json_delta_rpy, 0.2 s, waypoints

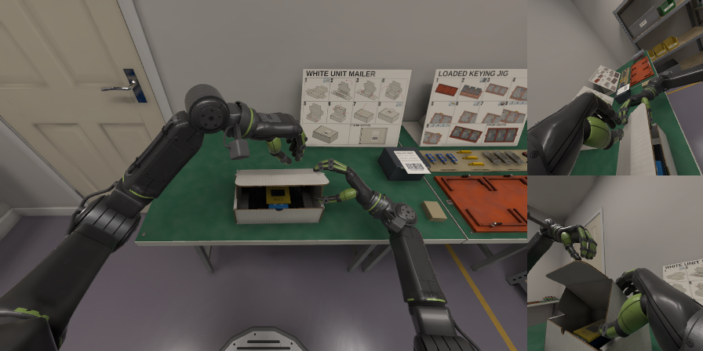R 492 -158 134, 18 94 -28, 64 10 76, 71, tips 15 2 125, 21 86 125, 4 88 125, -12 87 122, -28 89 109. L 467 -67 255, 11 -33 -94, -32 88 -35, 6, tips 15 -36 124, 21 -57 126, 4 -58 125, -12 -58 122, -28 -60 109. Base. Head 0 47. Camera 103 -1 584, 68 0 -73, 0 -100 0

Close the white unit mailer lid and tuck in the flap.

{"right": {"position": {"x": 0.6, "y": -0.4, "z": 0.3}, "grip": 0.54, "thumb": {"thumb_x": 0.3, "thumb_y": 11.3, "thumb_z": 0.3}, "index": {"index_x": 0.0, "index_y": -8.9, "index_z": 0.1}, "middle": {"middle_x": 0.0, "middle_y": -3.5, "middle_z": 0.0}, "ring": {"ring_x": 0.0, "ring_y": -2.8, "ring_z": 0.1}, "little": {"little_x": 0.2, "little_y": -6.1, "little_z": 0.1}}, "left": {"position": {"x": 0.0, "y": 0.1, "z": 0.0}, "thumb": {"thumb_x": -0.2, "thumb_y": -0.1, "thumb_z": 0.3}, "middle": {"middle_x": 0.0, "middle_y": 0.7, "middle_z": -0.4}, "ring": {"ring_x": 0.0, "ring_y": -0.3, "ring_z": 0.0}, "little": {"little_x": 0.1, "little_y": 0.0, "little_z": 0.0}}, "base": {"forward": 0.5, "left": -0.7, "turn_left": 0.0}}
